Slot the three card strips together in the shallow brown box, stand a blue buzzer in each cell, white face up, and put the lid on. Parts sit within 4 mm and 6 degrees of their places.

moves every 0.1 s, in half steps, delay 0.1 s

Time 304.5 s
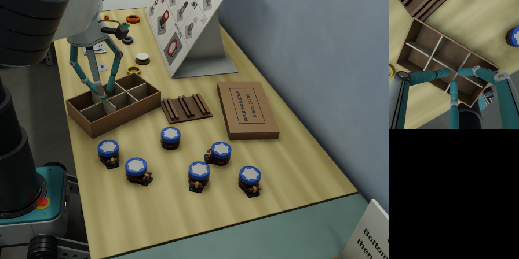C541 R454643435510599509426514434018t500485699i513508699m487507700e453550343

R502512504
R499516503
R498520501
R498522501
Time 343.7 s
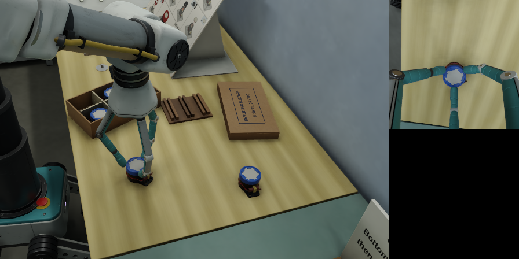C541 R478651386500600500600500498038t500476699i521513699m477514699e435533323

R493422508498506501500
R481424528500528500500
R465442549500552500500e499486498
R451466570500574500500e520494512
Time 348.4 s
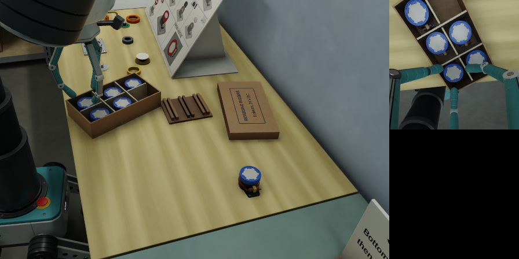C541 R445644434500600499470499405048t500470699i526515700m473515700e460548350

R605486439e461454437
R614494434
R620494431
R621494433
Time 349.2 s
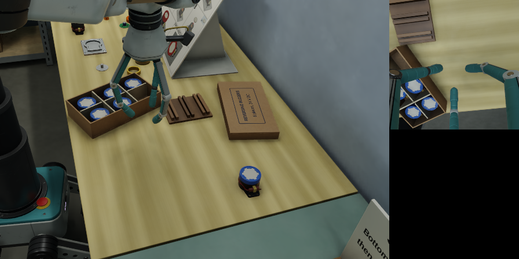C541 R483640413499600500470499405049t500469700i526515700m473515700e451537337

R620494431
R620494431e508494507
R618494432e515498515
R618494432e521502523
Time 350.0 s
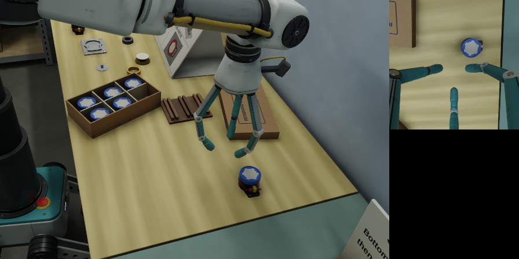C541 R525639389499600500470500405048t500469700i526515700m473515700e456537342

R543516475
R518512491
R505506497
hold
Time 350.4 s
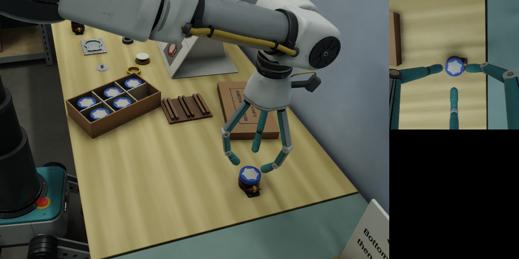C541 R535642383499600500470500405048t500469700i526515700m473515700e459539347

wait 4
R496496502
hold
hold
R496504502500498500500t500497500i503501500m498501500
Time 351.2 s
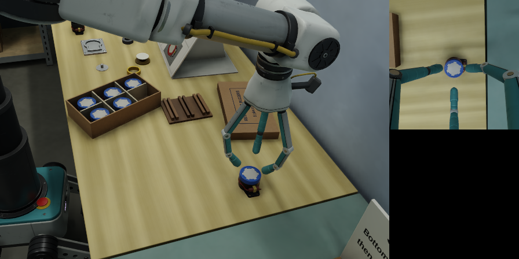C541 R535643383500600499470499405048t500469700i526515700m473515700e459540347

R496514502502496499500
R497530504502492499500
R499540503500490500500
R499540503500492500500
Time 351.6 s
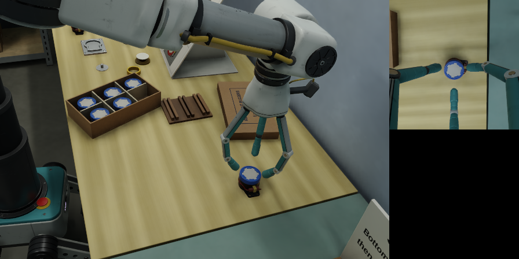C541 R535646383500600500472500404054t500466700i529516700m472516700e459541347

R498532501
R496518502500498500500
hold
hold
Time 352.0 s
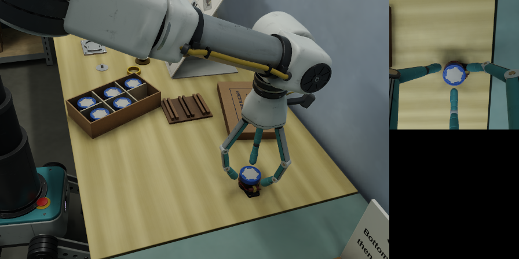C541 R535651383500600500475500403054t500466700i529516700m471516700e460544349

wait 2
Rt500506500i495497500m505497500
hold
Rt500506500i495497500m505497500
Rt500505500i495497500m505497500
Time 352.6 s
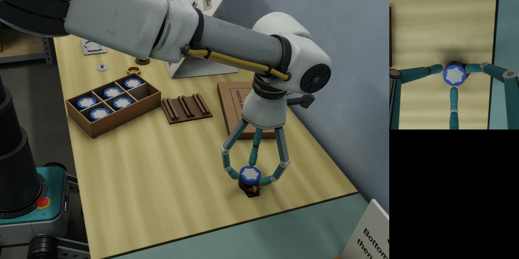C541 R535652383500600500475500403045t500471700i525514700m475514700e460544349

Rt500506498i494497498m506497498
Rt500510497i487493496m512493496
Rt500514495i482490493m518490493
Rt500513496i482489494m517490494
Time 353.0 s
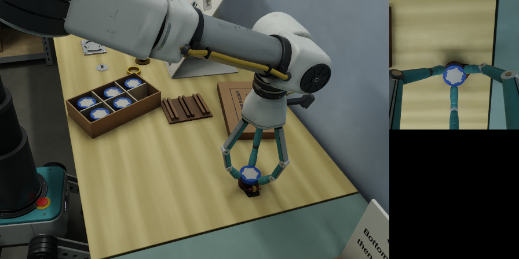C541 R535652383500600500475500403039t500475699i523513699m477513699e460544349

R498490501
R498476501
R496450502m517490495
R494422506500502500500
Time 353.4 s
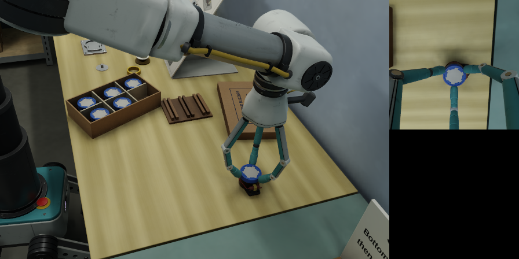C541 R536650383500600500475500403038t500475699i523513699m478513699e460544349

R477414524500510500500
R447432554500526500500
R422460583500540500500
R406482600500550500500
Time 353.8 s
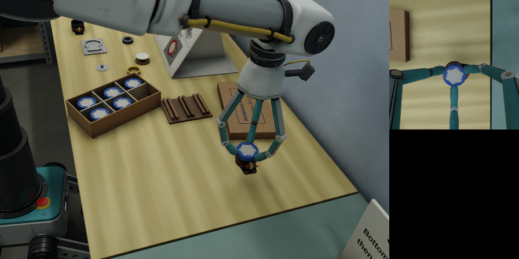C541 R532639387500600500470500405038t500475699i523513699m478513699e458538345

R402492605500554500500
R400498606501554502500e505496504
R400498609501554502500
R400498609501554502500
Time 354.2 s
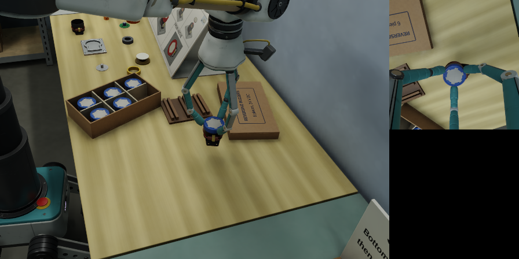C541 R514637406501600500440500420038t500475699i523513699m478513699e457536343

R400496609501554502500
R399496607501554502500
R401496608500556500500
R401498608500556500500
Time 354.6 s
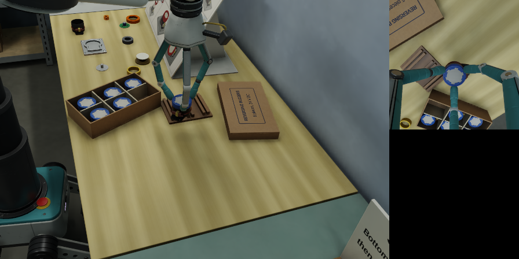C541 R497637424500600500418501443038t500475699i523513699m478513699e460537347

R406498603501552502500
R410500594501548502500
R427504576501538502500e524514544
R450510554501528502500t500512497m518491494e517512536
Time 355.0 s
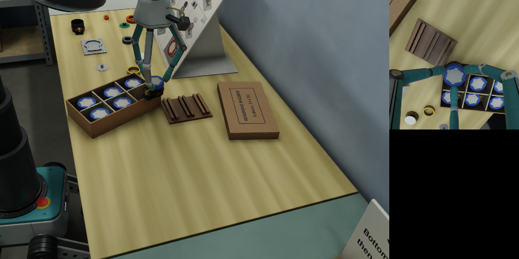C541 R482637441500600500405500470038t500475699i523513699m478513699e465541356

R471510531501516502500e509508520
Re501508506
R493502504
hold
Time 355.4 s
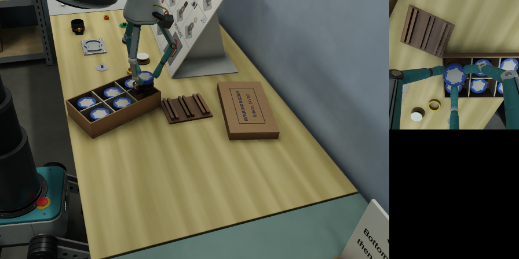C541 R477638447500600501402500480038t500475699i523513699m478513699e468542361

hold
hold
R498498501499500498500
hold
R498502501
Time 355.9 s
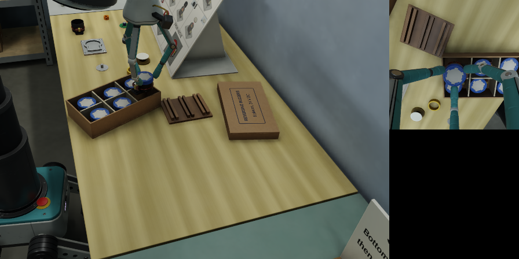C541 R477639447500600501402500480038t500475699i523513699m478513699e468542361

R501510502500502500500i482491494
R501520502
R500528500
R498532501499502498500
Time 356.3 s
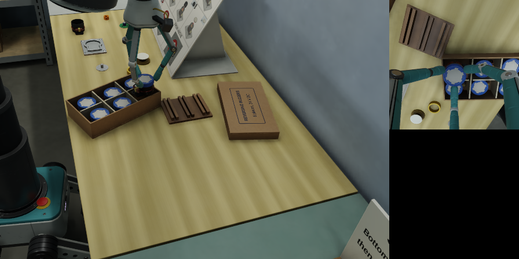C541 R477641447500600501402500480038t500475699i523513699m478513699e468543361

R496530502
R496524502
hold
hold
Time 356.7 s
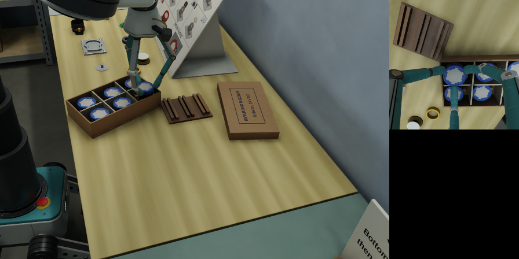C541 R477646446500600500402500481038t500475699i523513699m478513699e468546362

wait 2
Rt500506499i490495498m509495498
Rt500499500i500500501m500500501
Ri501500500m499500500
Rt500498500i501501500m499501500
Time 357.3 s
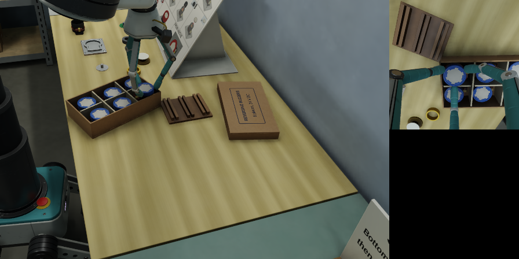C541 R477647446500600500402501481041t500474699i524514700m477514700e467546362

Rt500498500i501501499m499501499
Ri501501500m499501500
hold
Rt500499500i501500500m499500500
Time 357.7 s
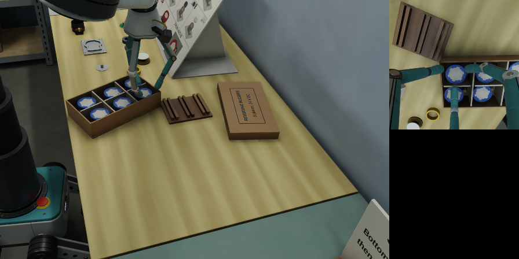C541 R477647446500600500402501481045t500472699i525515700m476515699e467546362

R497492504t500498500m499500500
R497482504
R499466498m499500500
R501448488
R502444483498500501500
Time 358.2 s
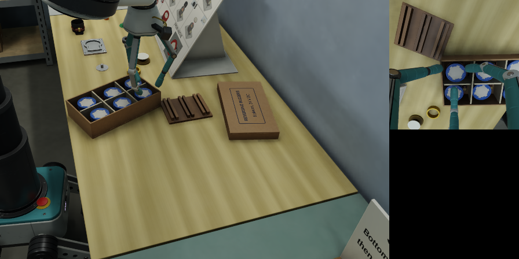C541 R477644446500600500402501481047t500470699i526515700m475515699e468545362

R500452479
R500468487
hold
hold
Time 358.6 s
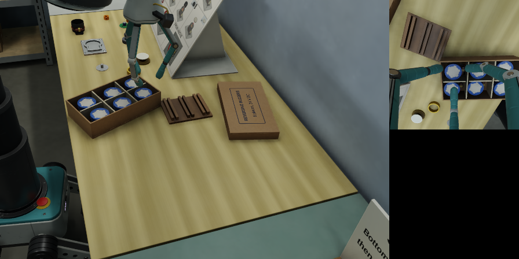C541 R478636443500600500402500481047t500470699i526515700m474515699e467541358

R498496501
R498498501
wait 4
R498500501
hold
hold
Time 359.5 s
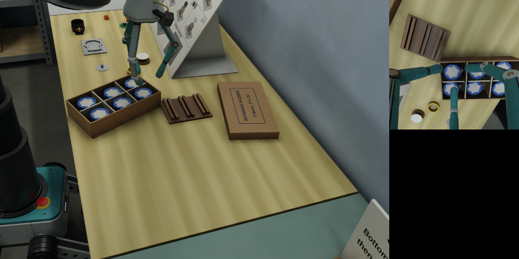C541 R478636443500600500402500481047t500470699i526515700m474515699e466541358

hold
Rt500497500i503502500m497502500
Rt500491500i508505500m492505500
Rt500486500i512507500m488507500
Rt500484500i514508500m486508500
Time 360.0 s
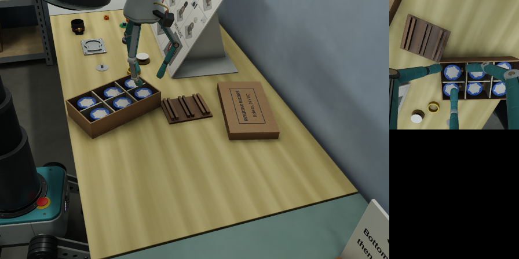C541 R478636443500600500402500481055t500466699i529517700m471517699e466541358

Rt500484500i515509500m485509500
Rt500483500i515509500m485509500
Rt500483500i515509500m485509500
Rt500483500i515509500m485509500
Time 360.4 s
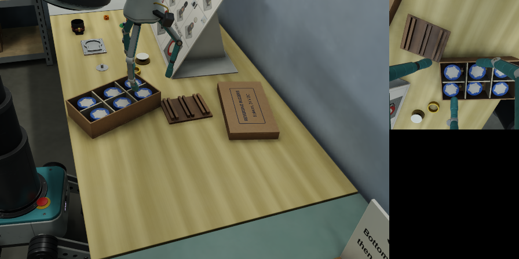C541 R478636443500600500402500481097t500445699i547528700m453528700e466541358

Rt500483500i515509500m485509500
Rt500483501i515508500m485509500
Rt500484500i515508499m485508499
Rt500484500i515508500m485508500
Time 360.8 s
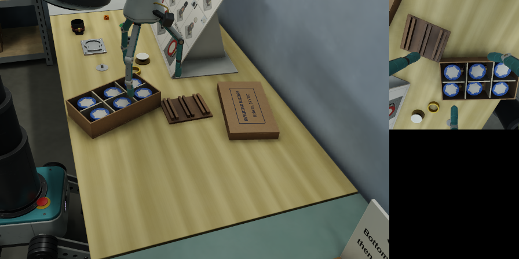C541 R478636443500600500402500481143t500421700i567539700m433539700e466541358

Rt500488500i512507500m488506500
hold
R491498500t500498500
R478502498499500503500
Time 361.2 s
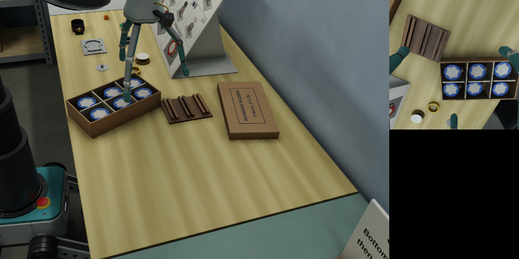C541 R478636443500600500402500481175t500404700i584548700m416548700e466541358

R458508493499500507500
R436514491498500513500
R418516487499500514500e488510486
R409518488497500515500
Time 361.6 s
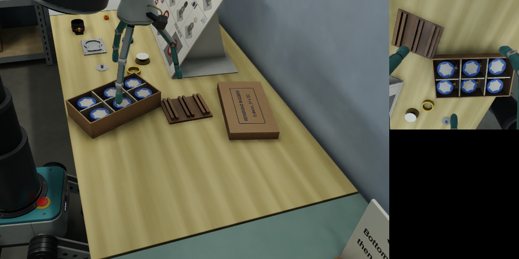C541 R472637442497600499402496481175t500403700i584548700m416548700e465542357

R411520487497500515500
R415522487497500515500
R437526489
R465528494499500507500
